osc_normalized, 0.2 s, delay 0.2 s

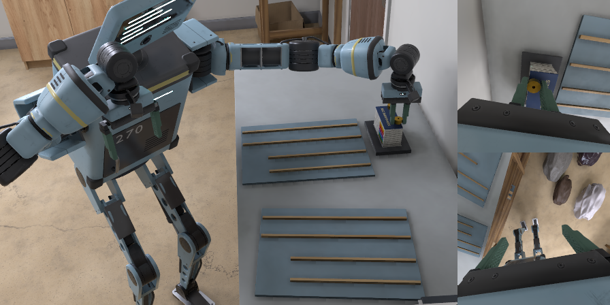R 398 -167 363, 0 0 -100, 0 -100 0, 110. L 551 641 101, 0 0 -100, -70 -71 0, 25. Base. Camera 1382 -614 1088, -65 47 -59, 63 77 -9

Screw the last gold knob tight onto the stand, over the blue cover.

[0.000, 0.000, 0.000, 0.000, 0.000, 0.000, -1.00, 0.001, 0.005, -0.001, -0.004, 0.001, -0.695, 0.64, 0.000, 0.000, 0.000]
